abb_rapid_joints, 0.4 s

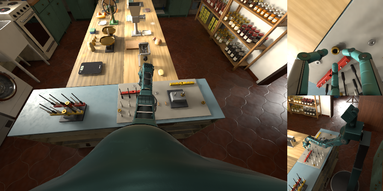R joints 9 44 50 13 -57 159, 670 -70 62, 0 0 -100, -99 -16 0, 46, tips 0 -31 152, 27 16 153, -27 16 153. Torso joints 755. Base. Camera 99 -6 775, 53 -5 -85, -10 -100 0
MoveAbsJ [8.8,44.0,50.3,13.4,-56.5,158.6], vmax, fine, tool0;
g_MoveTo 45.8;
Set_thumb [0.0,-31.1,152.4];
Set_index [27.2,15.7,152.6];
Set_middle [-26.9,15.6,152.6];
Set_torso [754.8];
Set_base [0.0,0.0,0.0];

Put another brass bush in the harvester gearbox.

MoveAbsJ [8.8,44.0,49.6,13.6,-55.7,158.3], vmax, fine, tool0;
g_MoveTo 45.9;
Set_thumb [0.0,-31.2,152.4];
Set_index [27.1,16.0,152.5];
Set_middle [-27.0,15.6,152.6];
Set_base [-0.1,0.0,0.0];
